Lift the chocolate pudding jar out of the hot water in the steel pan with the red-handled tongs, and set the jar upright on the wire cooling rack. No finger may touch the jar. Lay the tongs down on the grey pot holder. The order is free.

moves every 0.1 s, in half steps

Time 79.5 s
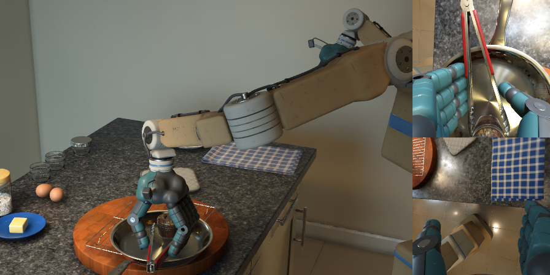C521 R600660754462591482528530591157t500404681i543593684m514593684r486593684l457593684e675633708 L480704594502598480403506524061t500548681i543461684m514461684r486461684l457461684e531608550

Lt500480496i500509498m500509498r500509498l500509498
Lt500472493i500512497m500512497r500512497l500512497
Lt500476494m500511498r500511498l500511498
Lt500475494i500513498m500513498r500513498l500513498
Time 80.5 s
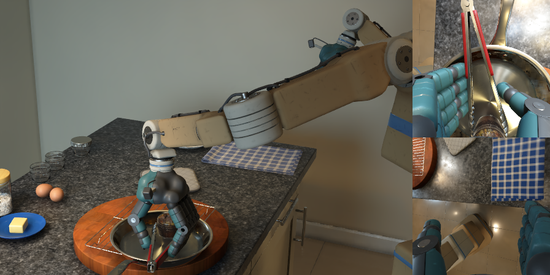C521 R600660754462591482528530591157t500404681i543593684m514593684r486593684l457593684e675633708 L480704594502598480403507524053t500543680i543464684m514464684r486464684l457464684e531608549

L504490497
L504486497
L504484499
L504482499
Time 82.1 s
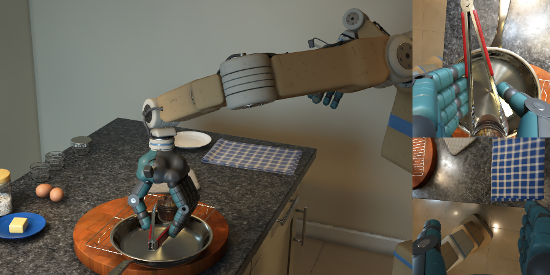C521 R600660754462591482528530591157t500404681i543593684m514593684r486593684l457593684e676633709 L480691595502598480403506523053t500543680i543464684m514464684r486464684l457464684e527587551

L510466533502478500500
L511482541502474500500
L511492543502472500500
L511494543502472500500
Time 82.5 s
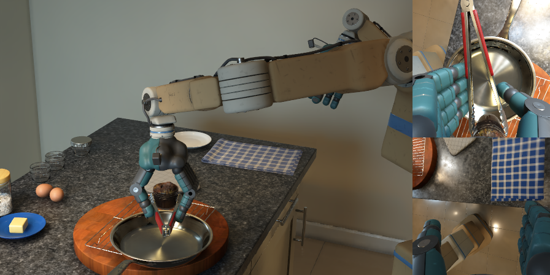C521 R600660754462591482528530591157t500404681i543593684m514593684r486593684l457593684e675633708 L482686604506598481400507503053t500543680i543464684m514464684r486464684l457464684e526593554

L513494544502472500500
L513494544500472502500
L513492544500472502500
L513492544502472502500
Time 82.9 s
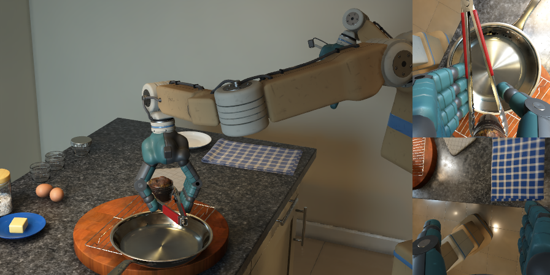C521 R600660754462591482528530591157t500404681i543593684m514593684r486593684l457593684e675633708 L484686614510598482402507482053t500543680i543464684m514464684r486464684l457464684e525606559

L511494545502472500500
L511494545502472500500
L513494544502472502500
L511494543502472502500
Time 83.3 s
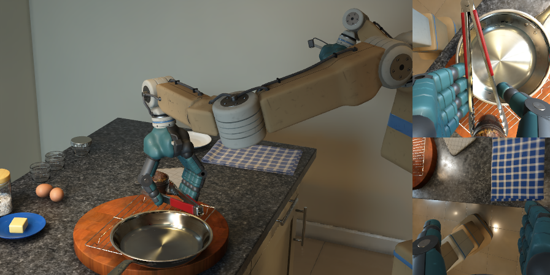C521 R600660754462591482528530591157t500404681i543593684m514593684r486593684l457593684e675633708 L486686625514598484408507461053t500543680i543464684m514464684r486464684l457464684e525614566

L511494545502472502500
L513494544502472502500
L513494544502472502500
L511494545502472502500
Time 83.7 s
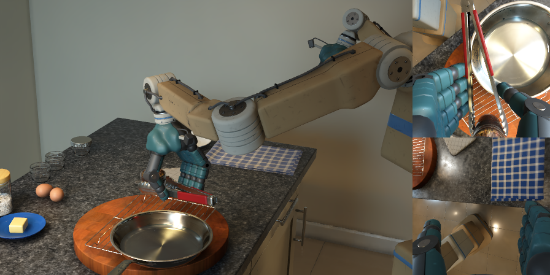C521 R600660754462591482528530591157t500404681i543593684m514593684r486593684l457593684e675633708 L487686635517598488418507443053t500543680i543464684m514464684r486464684l457464684e525620574

L511492545502472502500
L511492543502472502500
L511494543502472502500
L513494544502472502500
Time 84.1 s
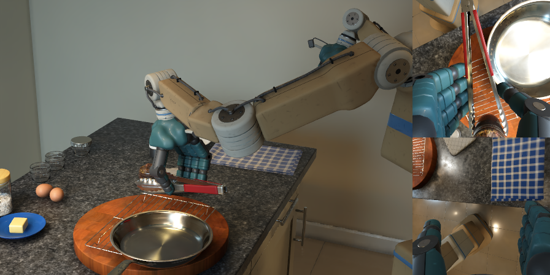C521 R600660754462591482528530591157t500404681i543593684m514593684r486593684l457593684e675633708 L489686645519598492433507426053t500543680i543464684m514464684r486464684l457464684e525624581

L513494544500472502500
L513494544500472502500
L511500545502472502500
L511510539502474502500
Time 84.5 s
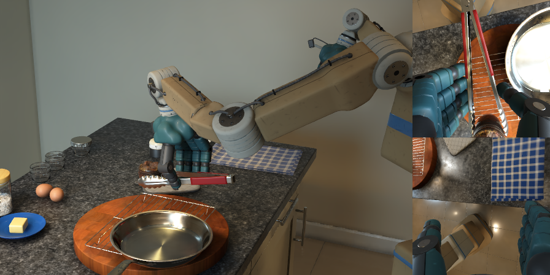C521 R600660754462591482528530591157t500404681i543593684m514593684r486593684l457593684e675634708 L491686655520598496450507414053t500543680i543464684m514464684r486464684l457464684e526628589

L511526529502480502500
L507538519502488502500
L506542509500494502500
L505538503
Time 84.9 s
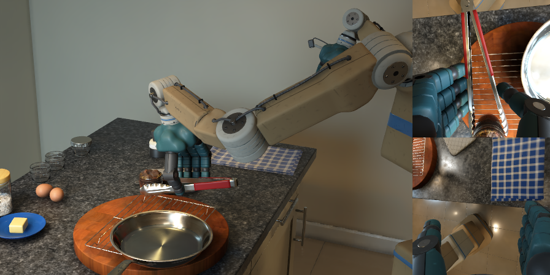C521 R600660754462591482528530591157t500404681i543593684m514593684r486593684l457593684e675634708 L492695660521598498459507409053t500543680i543464684m514464684r486464684l457464684e529633594

L504530499
L504524497
L504512497
L504500497
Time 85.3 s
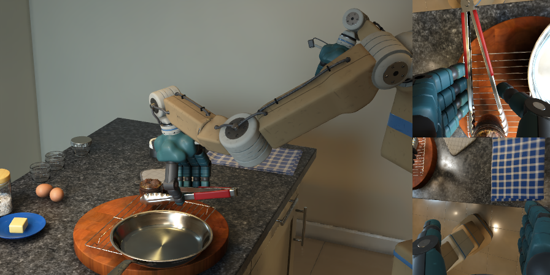C521 R600660754462591482528530591157t500404681i543593684m514593684r486593684l457593684e675634708 L492702660521598498459507409053t500543680i543464684m514464684r486464684l457464684e531636596

hold
hold
L504494497
L504496497500498502500
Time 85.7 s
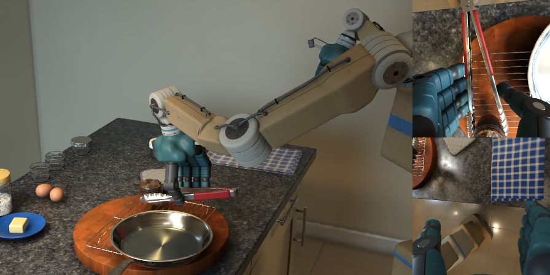C521 R600660754462591482528530591157t500404681i543593684m514593684r486593684l457593684e675634708 L492702660520598498459507409053t500543680i543464684m514464684r486464684l457464684e531636595

L504500497
L504500499
L504500499
L502498498
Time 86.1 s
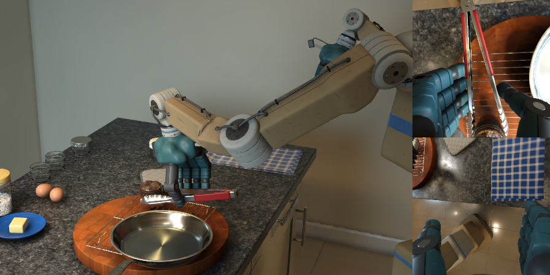C521 R600660754462591482528530591157t500404681i543593684m514593684r486593684l457593684e675634708 L492703660521598498460506409053t500543680i543464684m514464684r486464684l457464684e531637596

L502498498
L504498497
hold
L504496497
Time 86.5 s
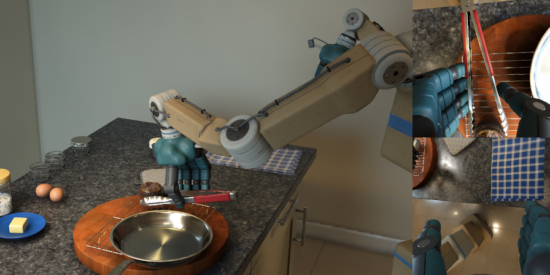C521 R600660754462591482528530591157t500404681i543593684m514593684r486593684l457593684e675634708 L492704660521598498460506409053t500543680i543464684m514464684r486464684l457464684e531637596

L502496500
L502498500
L504496499
L504496497
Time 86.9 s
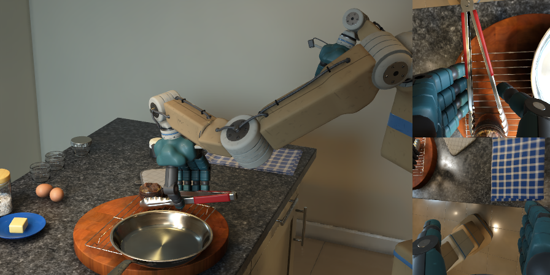C521 R600660754462591482528530591157t500404681i543593684m514593684r486593684l457593684e675634708 L492704660520598498460506409053t500543680i543464684m514464684r486464684l457464684e532637596

L504498497
L504498497
hold
L504498497
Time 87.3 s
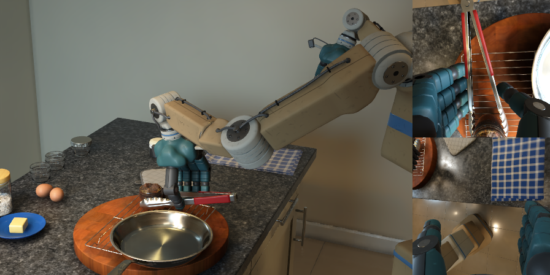C521 R600660754462591482528530591157t500404681i543593684m514593684r486593684l457593684e675634708 L492705660520598498460506409053t500543680i543464684m514464684r486464684l457464684e532638596

hold
L504498497
L504494497
hold
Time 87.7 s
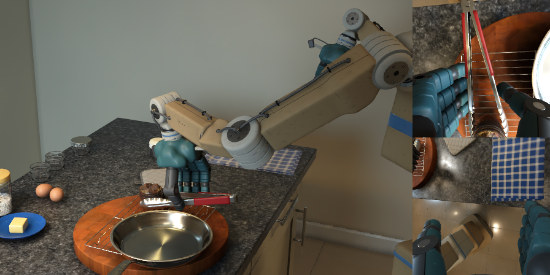C521 R600660754462591482528530591157t500404681i543593684m514593684r486593684l457593684e675633708 L492705660520598498460506409053t500543680i543464684m514464684r486464684l457464684e532638596

hold
hold
hold
hold
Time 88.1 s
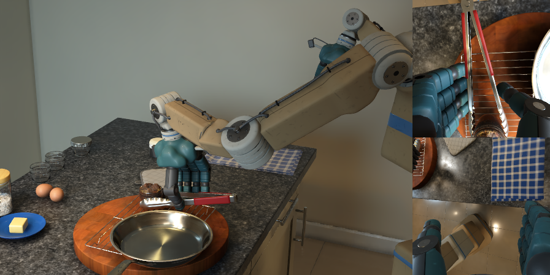C521 R600660754462591482528530591157t500404681i543593684m514593684r486593684l457593684e675633708 L492705660520598498460506409053t500543680i543464684m514464684r486464684l457464684e532638596

Lt500488501i500503500m500503500r500503500l500503500
Lt500486501i500505500m500505500r500505500l500505500
Li500507500m500507500r500507500l500507500
L504494499t500486500i500510499m500510499r500510499l500510499
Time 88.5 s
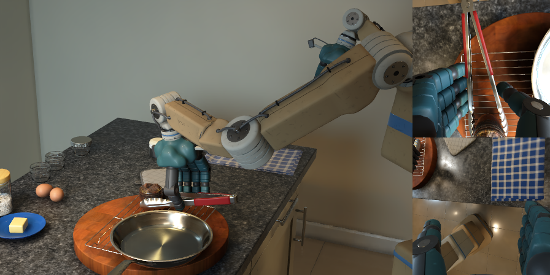C521 R600660754462591482528530591157t500404681i543593684m514593684r486593684l457593684e675633708 L492705660520598498460506409055t500543682i543463684m514463684r486463684l457463684e532638596

Li500513497m500513497r500513497l500513497
Li500513497m500513497r500513497l500513497
hold
hold
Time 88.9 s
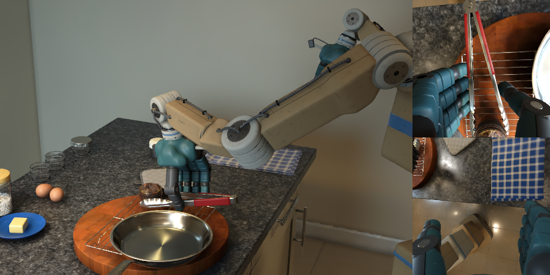C521 R600660754462591482528530591157t500404681i543593684m514593684r486593684l457593684e675633708 L492705660519598498460506409054t500546683i543467684m514467684r486467684l457467684e532638596

hold
Lt500489496i500495499m500495499r500495499l500495499
Li500493498m500493498r500493498l500493498
Lt500488496
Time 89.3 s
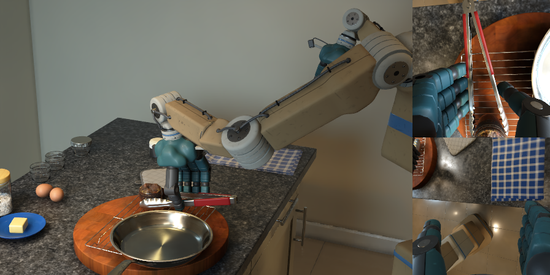C521 R600660754462591482528530591157t500404681i543593684m514593684r486593684l457593684e675633708 L492705660519598498460506409056t500544682i543462684m514462684r486462684l457462684e532638596

Lt500487495i500497498m500497498r500497498l500497498
Lt500486495i500502499m500502499r500502499l500502499
Lt500486495i500508500m500508500r500508500l500508500
hold
